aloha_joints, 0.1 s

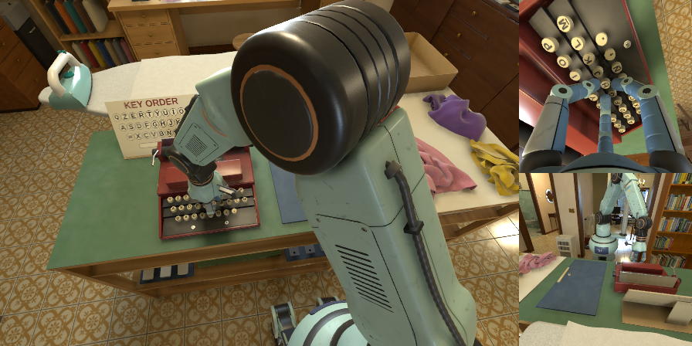R joints -38 30 108 -13 34 -72, 376 295 894, 7 0 -100, -50 86 -4, 20, tips 0 -17 147, 16 9 147, -16 9 147. Torso joints 277. Base. Head -8 56. Camera 43 200 1515, 55 -8 -83, -14 -99 0
[-0.665, 0.525, 1.883, -0.232, 0.587, -1.250, 0.14, 0.000, -0.017, 0.147, 0.016, 0.009, 0.147, -0.016, 0.009, 0.147, 0.277, 0.000, 0.000, 0.000, -0.138, 0.980]

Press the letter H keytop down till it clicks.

[-0.665, 0.525, 1.883, -0.232, 0.587, -1.252, 0.14, 0.000, -0.017, 0.147, 0.016, 0.009, 0.146, -0.016, 0.009, 0.147, 0.277, 0.000, 0.000, 0.000, -0.138, 0.978]
